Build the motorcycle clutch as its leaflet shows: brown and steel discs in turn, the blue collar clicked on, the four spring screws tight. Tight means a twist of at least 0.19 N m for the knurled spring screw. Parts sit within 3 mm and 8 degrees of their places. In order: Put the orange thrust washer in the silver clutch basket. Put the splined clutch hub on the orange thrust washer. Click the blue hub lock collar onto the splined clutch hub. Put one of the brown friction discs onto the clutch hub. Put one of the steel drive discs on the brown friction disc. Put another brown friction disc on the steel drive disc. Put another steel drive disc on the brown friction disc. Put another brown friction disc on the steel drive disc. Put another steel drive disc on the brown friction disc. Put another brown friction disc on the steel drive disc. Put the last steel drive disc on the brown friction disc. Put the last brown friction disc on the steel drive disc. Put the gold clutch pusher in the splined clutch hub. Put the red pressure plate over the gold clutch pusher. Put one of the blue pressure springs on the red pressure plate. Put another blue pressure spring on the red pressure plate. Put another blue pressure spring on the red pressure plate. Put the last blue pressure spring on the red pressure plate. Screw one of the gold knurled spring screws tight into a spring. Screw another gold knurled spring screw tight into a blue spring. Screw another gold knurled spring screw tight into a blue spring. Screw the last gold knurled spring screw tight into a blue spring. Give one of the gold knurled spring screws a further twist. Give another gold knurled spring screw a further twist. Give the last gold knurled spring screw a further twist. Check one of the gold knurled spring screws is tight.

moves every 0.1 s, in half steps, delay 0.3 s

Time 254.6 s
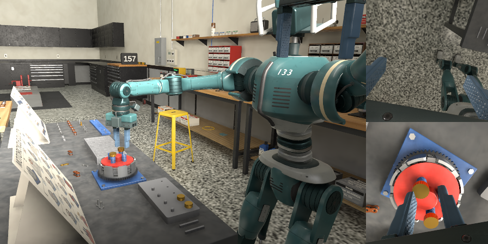C513 R442590514500600500598500479032e487536574 L549502369500600500454500589110e613473396

R551510445500404500500
R548508448500406500500
R548512450500404500500
R547512453500404500500
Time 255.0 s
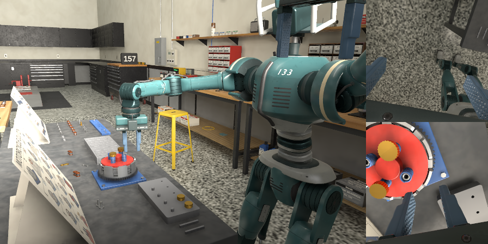C513 R453590502500600500589500545036e486536569 L549502369500600500454500589110e613473396

R547512455500406500500e495498468
R547512455502406500500
R545512453500404500500
R543514454500404500500
